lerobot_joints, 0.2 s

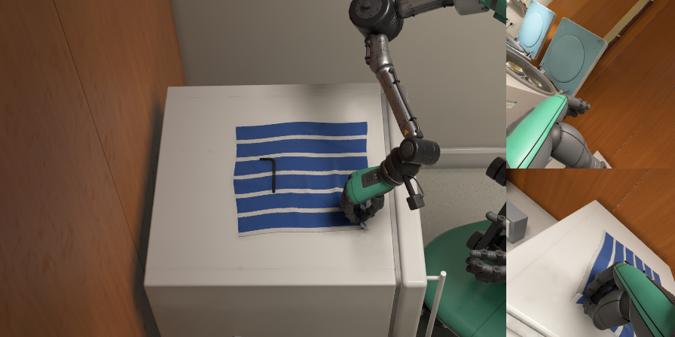R joints 56 52 -78 114 26 -91 106, 456 -216 14, 1 1 -100, 74 -67 0, 0, tips 16 45 120, 20 57 124, 4 57 123, -12 57 122, -28 60 109. L joints -6 31 -18 127 46 -5 59, 450 53 232, 34 -94 2, -90 -34 -27, 96, tips 15 12 123, 21 -106 124, 4 -106 125, -13 -107 122, -28 -104 102. Torso joints 314. Camera 1227 397 1518, -37 -47 -80, -73 68 -6
{"right_j1.pos": 55.6, "right_j2.pos": 51.7, "right_j3.pos": -78.3, "right_j4.pos": 113.9, "right_j5.pos": 25.8, "right_j6.pos": -91.5, "right_j7.pos": 106.1, "right_grip.pos": 0, "right_thumb_x.pos": 16.2, "right_thumb_y.pos": 44.5, "right_thumb_z.pos": 120.3, "right_index_x.pos": 20.4, "right_index_y.pos": 57.5, "right_index_z.pos": 123.8, "right_middle_x.pos": 4.2, "right_middle_y.pos": 57.4, "right_middle_z.pos": 123.0, "right_ring_x.pos": -12.4, "right_ring_y.pos": 57.2, "right_ring_z.pos": 121.7, "right_little_x.pos": -27.8, "right_little_y.pos": 59.6, "right_little_z.pos": 109.4, "left_j1.pos": -6.3, "left_j2.pos": 30.9, "left_j3.pos": -17.7, "left_j4.pos": 126.6, "left_j5.pos": 46.4, "left_j6.pos": -4.6, "left_j7.pos": 58.6, "left_grip.pos": 100, "left_thumb_x.pos": 15.0, "left_thumb_y.pos": 11.9, "left_thumb_z.pos": 123.1, "left_index_x.pos": 21.1, "left_index_y.pos": -105.6, "left_index_z.pos": 124.2, "left_middle_x.pos": 4.0, "left_middle_y.pos": -106.2, "left_middle_z.pos": 125.3, "left_ring_x.pos": -12.6, "left_ring_y.pos": -106.9, "left_ring_z.pos": 121.5, "left_little_x.pos": -28.1, "left_little_y.pos": -104.4, "left_little_z.pos": 102.2, "t1.pos": 313.6}

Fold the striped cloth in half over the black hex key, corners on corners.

{"right_j1.pos": 56.0, "right_j2.pos": 51.8, "right_j3.pos": -78.8, "right_j4.pos": 113.8, "right_j5.pos": 26.1, "right_j6.pos": -91.3, "right_j7.pos": 106.2, "right_grip.pos": 0, "right_thumb_x.pos": 17.2, "right_thumb_y.pos": 52.6, "right_thumb_z.pos": 117.3, "right_index_x.pos": 20.2, "right_index_y.pos": 52.1, "right_index_z.pos": 122.2, "right_middle_x.pos": 4.2, "right_middle_y.pos": 56.9, "right_middle_z.pos": 122.9, "right_ring_x.pos": -12.4, "right_ring_y.pos": 56.5, "right_ring_z.pos": 121.7, "right_little_x.pos": -27.8, "right_little_y.pos": 58.8, "right_little_z.pos": 109.4, "left_j1.pos": -6.2, "left_j2.pos": 30.8, "left_j3.pos": -17.7, "left_j4.pos": 126.6, "left_j5.pos": 46.4, "left_j6.pos": -4.7, "left_j7.pos": 58.6, "left_grip.pos": 100, "left_thumb_x.pos": 15.0, "left_thumb_y.pos": 11.9, "left_thumb_z.pos": 123.1, "left_index_x.pos": 21.1, "left_index_y.pos": -105.6, "left_index_z.pos": 124.2, "left_middle_x.pos": 4.0, "left_middle_y.pos": -106.2, "left_middle_z.pos": 125.3, "left_ring_x.pos": -12.6, "left_ring_y.pos": -106.9, "left_ring_z.pos": 121.5, "left_little_x.pos": -28.1, "left_little_y.pos": -104.4, "left_little_z.pos": 102.2, "t1.pos": 313.4}
